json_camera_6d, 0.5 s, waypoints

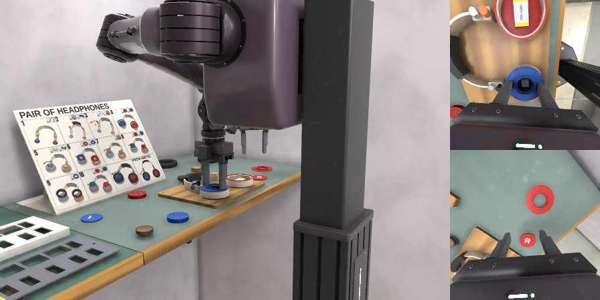R 101 0 1468, 1 98 19, 98 -4 18, 61. L -30 94 1206, 1 98 19, 74 12 -66, 54. Base. Camera 375, -1 -98 -20
{"right": {"position": [0.101, 0.000, 1.468], "rotation": [-0.182, -0.185, 0.966, 0.983, -0.043, 0.177], "gripper": 0.061}, "left": {"position": [-0.030, 0.094, 1.206], "rotation": [0.672, -0.153, 0.724, 0.740, 0.120, -0.662], "gripper": 0.054}, "base": [0.000, 0.000, 0.000]}

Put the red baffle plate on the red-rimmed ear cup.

{"right": {"position": [0.134, 0.024, 1.542], "rotation": [-0.190, -0.191, 0.963, 0.982, -0.046, 0.185], "gripper": 0.060}, "left": {"position": [-0.075, 0.078, 1.117], "rotation": [0.669, -0.155, 0.727, 0.743, 0.120, -0.658], "gripper": 0.057}, "base": [0.000, 0.000, 0.000]}
